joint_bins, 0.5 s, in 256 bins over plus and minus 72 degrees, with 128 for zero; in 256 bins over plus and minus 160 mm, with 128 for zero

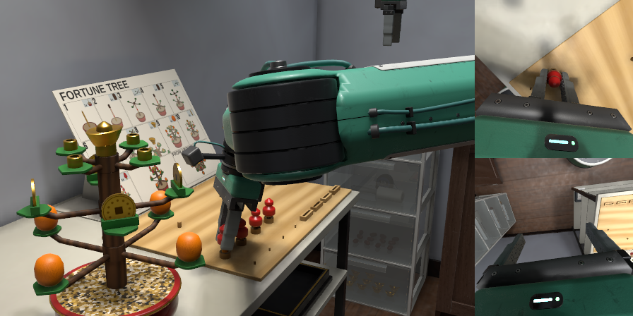R joints 155 75 -127 118 -64 106 -138, 411 -407 342, 0 0 -100, 0 100 0, 110. L joints 88 49 -101 112 -109 82 107, 559 252 43, 16 14 -98, 65 -76 0, 24. Torso joints 577. Base. Camera 184 998 431, 41 -87 -28, -91 -42 -1

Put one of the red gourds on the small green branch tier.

128 128 128 128 128 128 128 255 141 135 137 122 142 136 95 0 128 128 128 128
